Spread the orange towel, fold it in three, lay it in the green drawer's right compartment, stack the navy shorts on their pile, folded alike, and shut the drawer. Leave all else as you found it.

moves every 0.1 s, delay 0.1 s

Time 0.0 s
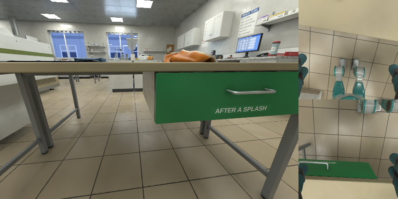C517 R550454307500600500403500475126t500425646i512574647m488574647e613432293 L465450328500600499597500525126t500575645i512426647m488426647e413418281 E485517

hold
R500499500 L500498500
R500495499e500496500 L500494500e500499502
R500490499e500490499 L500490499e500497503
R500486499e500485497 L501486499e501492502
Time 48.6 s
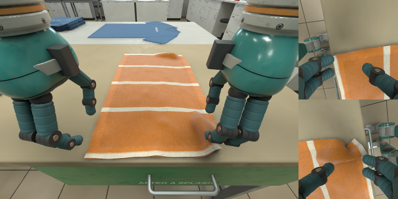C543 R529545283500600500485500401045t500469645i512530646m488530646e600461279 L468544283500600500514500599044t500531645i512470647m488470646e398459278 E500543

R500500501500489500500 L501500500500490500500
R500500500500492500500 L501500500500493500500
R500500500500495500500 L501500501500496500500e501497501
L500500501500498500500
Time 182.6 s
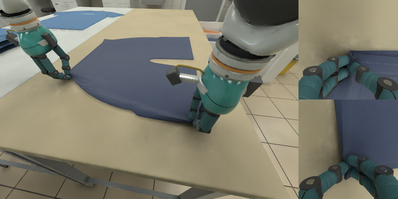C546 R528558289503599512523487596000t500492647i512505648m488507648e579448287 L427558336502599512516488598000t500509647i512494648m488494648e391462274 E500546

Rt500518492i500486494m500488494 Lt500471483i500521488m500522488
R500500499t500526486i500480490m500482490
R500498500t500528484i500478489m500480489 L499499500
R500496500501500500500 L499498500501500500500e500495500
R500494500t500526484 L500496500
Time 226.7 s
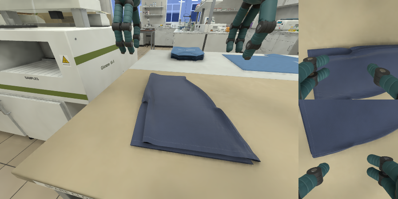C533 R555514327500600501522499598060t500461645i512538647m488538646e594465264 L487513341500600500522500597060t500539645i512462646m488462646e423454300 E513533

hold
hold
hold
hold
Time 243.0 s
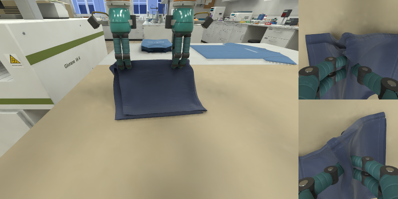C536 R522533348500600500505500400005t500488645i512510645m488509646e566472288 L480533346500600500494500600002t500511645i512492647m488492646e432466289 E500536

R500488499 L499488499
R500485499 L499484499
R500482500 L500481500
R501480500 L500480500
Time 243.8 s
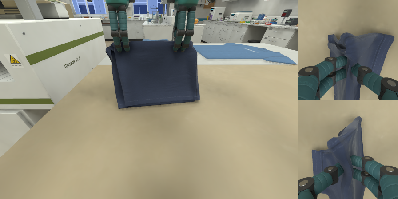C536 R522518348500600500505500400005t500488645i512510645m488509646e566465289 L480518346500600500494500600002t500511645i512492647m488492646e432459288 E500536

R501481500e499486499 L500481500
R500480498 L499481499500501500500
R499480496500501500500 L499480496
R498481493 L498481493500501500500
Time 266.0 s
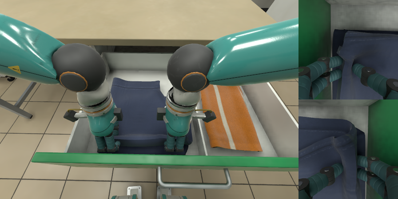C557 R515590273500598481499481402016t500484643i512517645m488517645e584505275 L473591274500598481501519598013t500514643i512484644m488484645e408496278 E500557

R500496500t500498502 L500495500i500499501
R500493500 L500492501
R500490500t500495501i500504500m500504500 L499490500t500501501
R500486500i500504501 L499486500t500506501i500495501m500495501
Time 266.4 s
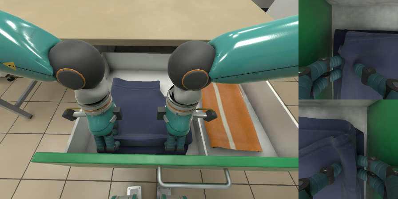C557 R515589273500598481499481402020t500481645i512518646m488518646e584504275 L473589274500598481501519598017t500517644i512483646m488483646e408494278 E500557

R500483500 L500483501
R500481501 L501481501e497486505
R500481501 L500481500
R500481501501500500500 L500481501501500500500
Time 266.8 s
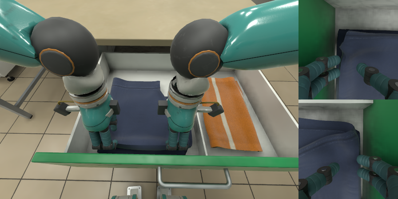C557 R515582273500598481499481402028t500477645i512522647m488522646e586501277 L473582274500598481501519598026t500522645i512479647m488479647e406490279 E500557

R500481501 L500481502i500499500
R500480502502500500500 L500481502502500500500
R500481503502500500500 L500481502502500500500
R500482503502500500500 L500481503502500500500
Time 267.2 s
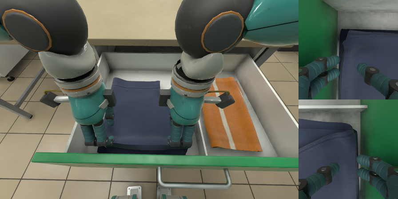C557 R515573274500599484499484401028t500477645i512522647m488522646e587497279 L473573275500599484501516599027t500523645i512478647m488479647e404485280 E500557

R500482504502500500500 L500482504502500500500
R500481505502500500500 L500482504502500500500
R500482505502500500500 L500482504502500500500
R499484504502500500500 L500484505502500500500
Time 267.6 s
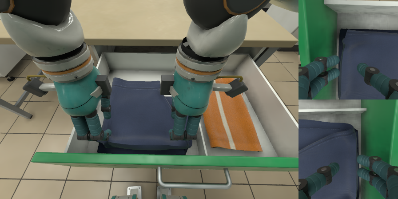C557 R515565276500599487499487401028t500477645i512522647m488522646e588492280 L473565276500599487501513599027t500523645i512478647m488479647e403480281 E500557

R500488503 L500488504
R500491503501500500500 L500491503501500500500
R500493503 L500493502
R500496502 L500496501
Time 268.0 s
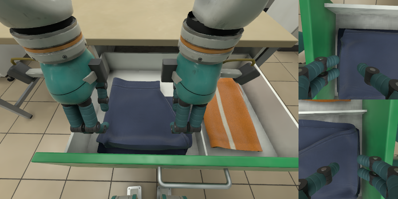C557 R515559277499599489499489401028t500477645i512522647m488522646e589489281 L473559278500599489501511599027t500523645i512478647m488479647e402476282 E500557

hold
R500500500
hold
Rt500498500i500502499m500502500 Lt500502500i500499500m500498500
R503500500t500494500i500506499m500506500 L497499501501500500500t500506500i500494500m500493500
R507499500501500500500i500506500 L493497501t500506500e495493499
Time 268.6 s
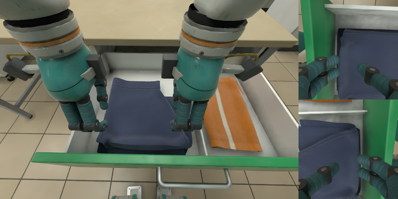C557 R515558278499599489499489401028t500477645i512522647m488522646e589488282 L473558278500599489501511599028t500523645i512478647m488478647e402476282 E500557

R511498501 L487495501501500500500
R516498502502500500500 L482494501502500500500
R522497502 L476492502502500500500
R527496502502499499500 L470490502502500500500
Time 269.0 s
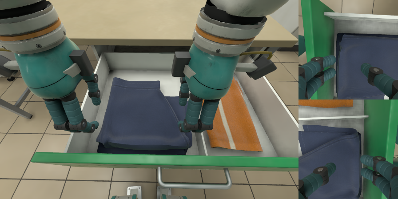C557 R520557279499600491499491400039t500471645i512528647m488528646e594487280 L468556279500600492501508600040t500529645i512472647m488472647e397472280 E500557

R529495503503499499500 L467488503503499500500
R531495503503500500500 L465488503503499500500
R531495503503500500500 L466488503503500500500
R530495503503499500500 L466488503503500500500e475479475
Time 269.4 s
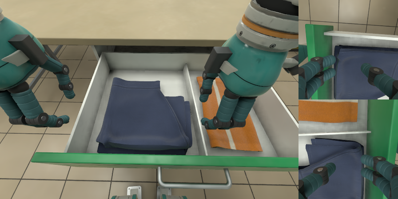C557 R532555280500600495499495400040t500471645i512528647m488528646e605482275 L454551280500600495500505600040t500529645i512472647m488472647e385465271 E500557

R526496502503499500500 L470490502
R522497502 L476492502502500501500
R517498502501500499500 L482494502
R511498501501500500500 L487495501501500500500
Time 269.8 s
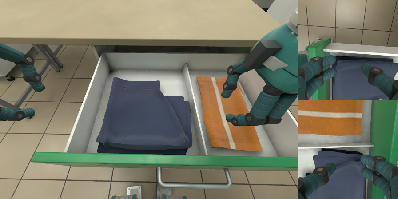C557 R544553281500600499500499400040t500471645i512528647m488528646e615477268 L441547281500600499500501600040t500529645i512472647m488472647e375458261 E500557

R506499500 L492497500
L497499500
hold
hold
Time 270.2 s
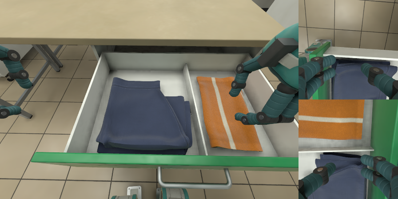C557 R547553281499600500500500400040t500471645i512528647m488528646e618475266 L437545282500600500500500600040t500529645i512472647m488472647e373456257 E500557

R500500501
B496503500
B485509499
B473517498
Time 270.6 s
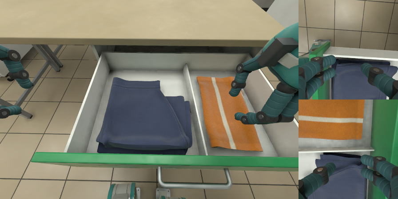C557 R547553281499600500500500400040t500471645i512528647m488528646e617475266 L437545282500600500500500600040t500529645i512472647m488472647e372456257 E500557

B462524498
B454529498
B450531497
R500500499 B452530497
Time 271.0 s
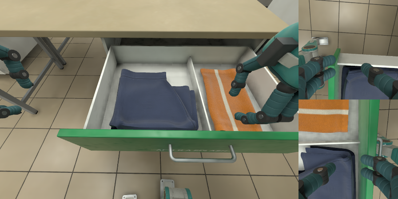C557 R547553281499600500500500400040t500471645i512528647m488528646e617475266 L437545282500600500500500600040t500529645i512472647m488472647e373456257 E500557

B458527497
B466522498
B478514499
B491506499
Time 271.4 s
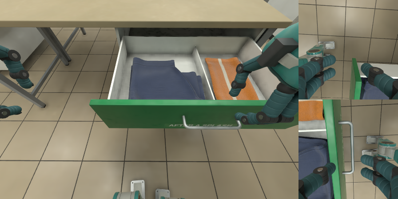C557 R547553281500600500500500400040t500471645i512528647m488528646e617475266 L437545282500600500500500600040t500529645i512472647m488472647e373456257 E500557

hold
hold
hold
hold
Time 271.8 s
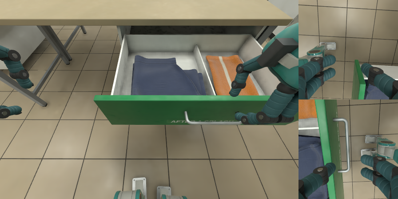C557 R547553281500600500500500400040t500471645i512528647m488528646e617475266 L437545282500600500500500600040t500529645i512472647m488472647e372456257 E500557

hold
hold
hold
R500503498502500500500
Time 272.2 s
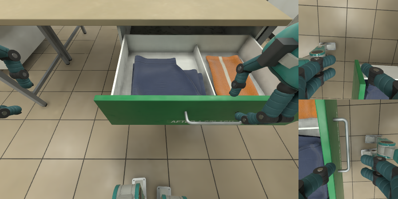C557 R547553281500600500500500400040t500471645i512528647m488528646e618475266 L437545282500600500500500600040t500529645i512472647m488472647e373456257 E500557

R500506495504500500500
R500511492506500500500
R500515491508500500500
R501518489511500500500
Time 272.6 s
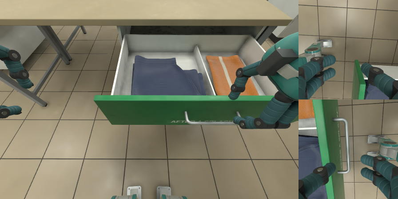C557 R547556279500600507500507400040t500471645i512528647m488528646e618479264 L437545282500600500500500600040t500529645i512472647m488472647e373456257 E500557

R501519488513500499500
R500519488515500500500
R499518489515500500500
R500517491516500500500
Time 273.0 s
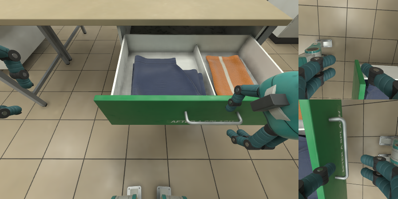C557 R547563275500597524500524403040t500471645i512528647m488528646e619486260 L437545282500600500500500600040t500529645i512472647m488472647e373456257 E500557

R500515493516500500500
R500512495517500500500
R500511495518500500500
R500510496518500500500
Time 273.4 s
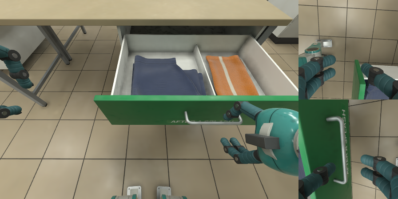C557 R547570272500589546500546411040t500471645i512528647m488528646e619498253 L437545282500600500500500600040t500529645i512472647m488472647e373456257 E500557

R500509497518500499500
R500509497518500499500
R499509498518500500500
R500509500517500500500
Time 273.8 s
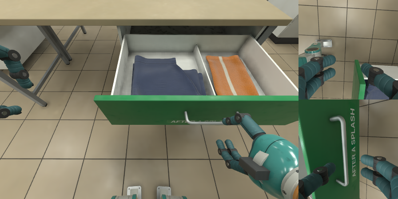C557 R547574271500574568500568426040t500471645i512528647m488528646e617508245 L437545282500600500500500600040t500529645i512472647m488472647e373456257 E500557

R500510504517499500500
R500511509517499500500
R500511514515500500500
R500510517509500500500
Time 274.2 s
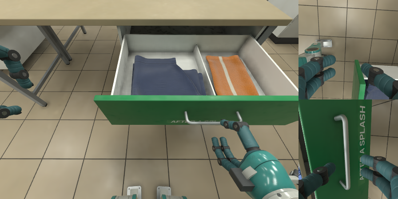C557 R547578273500554584500584446040t500471645i512528647m488528646e613516239 L437545282500600500500500600040t500529645i512472647m488472647e373456257 E500557

R500510518
R500508517
R500506513
R500503507
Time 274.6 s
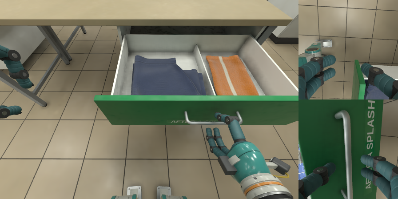C557 R547582281500547588500588453040t500471645i512528647m488528646e611518240 L437545282500600500500500600040t500529645i512472647m488472647e373456257 E500557

R500501502
Re499499504
hold
hold
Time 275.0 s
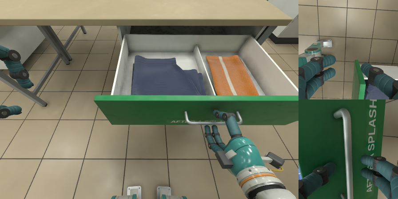C557 R547583283500547588500588453040t500471645i512528647m488528646e610517242 L437545282500600500500500600040t500529645i512472647m488472647e373456257 E500557

Rt500504500i500496500m500496500
R500500500i500495500
Rt500504500i500495500m500496500
Rt500504500i500495500m500496500
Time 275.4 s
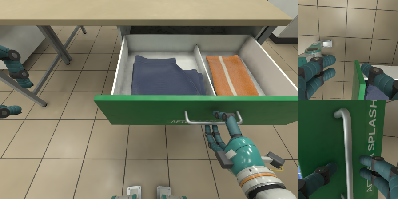C557 R547583283500547588500588453033t500474645i512524647m488525646e610517242 L437545282500600500500500600040t500529645i512472647m488472647e373456257 E500557

Rt500504500i500495500m500496500
Rt500504500i500495500m500496500
Rt500504500i500495500m500496500
Rt500504500i500495500m500496500
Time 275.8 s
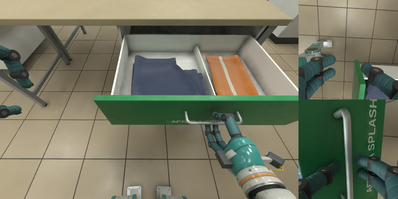C557 R547583283500547588500588453024t500479645i512519647m488521646e610517242 L437545282500600500500500600040t500529645i512472647m488472647e373456257 E500557

Rt500504500i500495500m500496500
Rt500504500i500495500m500496500
Rt500504500i500495500m500496500
Rt500504500i500495500m500496500
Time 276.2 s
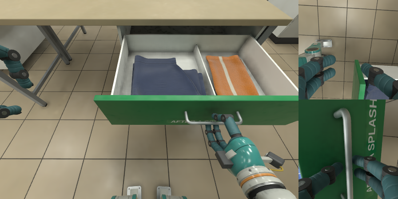C557 R547583283500547588500588453014t500484645i512513647m488516646e610517242 L437545282500600500500500600040t500529645i512472647m488472647e373456257 E500557

Rt500504500i500495500m500496500
Rt500504500i500495500m500496500
Rt500504500i500495500m500496500
Rt500504500i500499499m500496500
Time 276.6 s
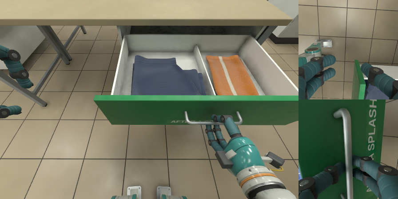C557 R547583283500547588500588453004t500489645i512508647m488512646e610517242 L437545282500600500500500600040t500529645i512472647m488472647e373456257 E500557

Rt500504500i500500499m500496500
Rt500499500m500496500
Rm500495500
Rt500505498i500496499m500497499
Rt500515493i500489495m500491495
Rt500522488i500483491m500485491
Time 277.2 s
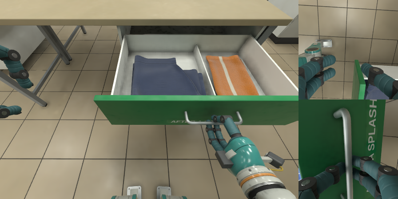C557 R547583283500547588500588453001t500490645i512508647m488507647e610517242 L437545282500600500500500600040t500529645i512472647m488472647e373456257 E500557

Rt500522488i500482491m500483491
Rt500519489
Rt500517490
Rt500517490
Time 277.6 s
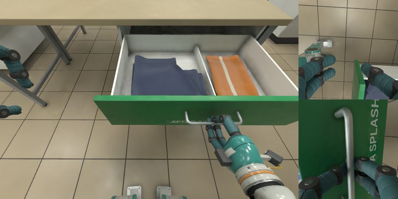C557 R547583284500547588500588453000t500496643i512504645m488504645e610517242 L437545282500600500500500600040t500529645i512472647m488472647e373456257 E500557

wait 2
R499499498
R500499502
R500499508
R500499514t500517490
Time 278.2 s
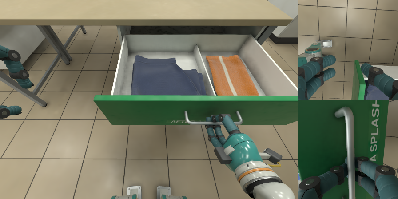C557 R547583285500547588500588453000t500498642i512503645m488503644e610517243 L437545282500600500500500600040t500529645i512472647m488472647e373456257 E500557

R500499520i500486493
R500500524
R501499532
R501499536
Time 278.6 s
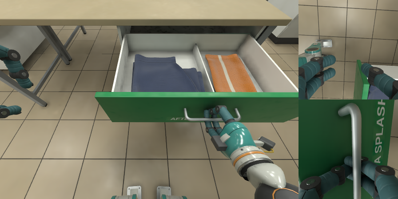C557 R547583292500548588500588452000t500500642i512502644m488503644e610515246 L437545282500600500500500600040t500529645i512472647m488472647e373456258 E500557

R501499536
R501499535e494492516
R501499534e494492516
R501499535e494493514
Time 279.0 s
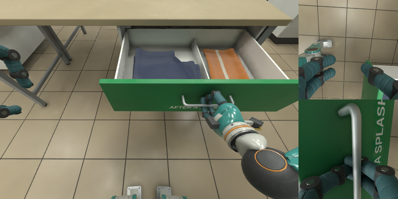C557 R547583304500548588500588452000t500500642i512502644m488503644e608513251 L437545282500600500500500600040t500529645i512472647m488472647e373456257 E500557

R501499535e494494513
R501499534e494495513
R501499534e494495513
R501499534e493495512
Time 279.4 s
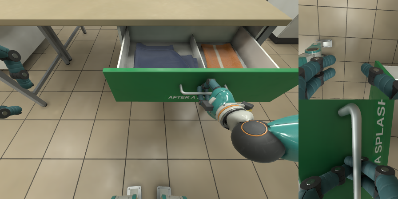C557 R547583318500548588500588452000t500500642i512502644m488503644e606510257 L437545282500600500500500600040t500529645i512472647m488472647e373456257 E500557

R502499535e492495512
R502499535e492495512
R502499535e491495512
R502499534e491496512
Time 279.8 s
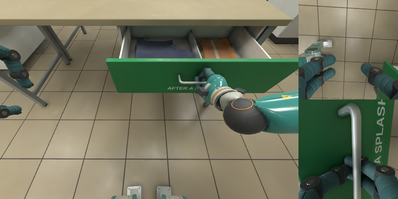C557 R547583328500548588500588452000t500500642i512502644m488503644e603509260 L437545282500600500500500600040t500529645i512472647m488472647e373456257 E500557

R502499534e490496512
R502499534
R502498535
R502498535
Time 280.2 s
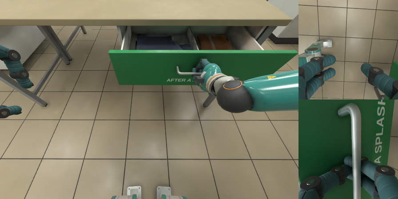C557 R547583340500547588500588453000t500500642i512502644m488503644e600508265 L437545282500600500500500600040t500529645i512472647m488472647e373456257 E500557

R502498534
R502498534
R503498534
R503498534
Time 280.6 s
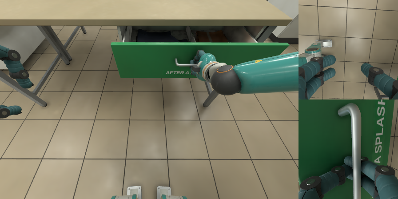C557 R547583352499547588500588453000t500500642i512502644m488503644e595507269 L437545282500600500500500600040t500529645i512472647m488472647e373456257 E500557

R503498534
R503498534
R503498533
R503498531
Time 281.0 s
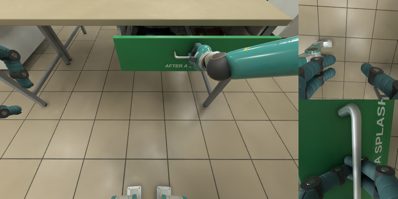C557 R547583365499547588500588453000t500500642i512502644m488503644e586507273 L437545282500600500500500600040t500529645i512472647m488472647e373456257 E500557

R503498528
R503499524
R503499519
R503498514
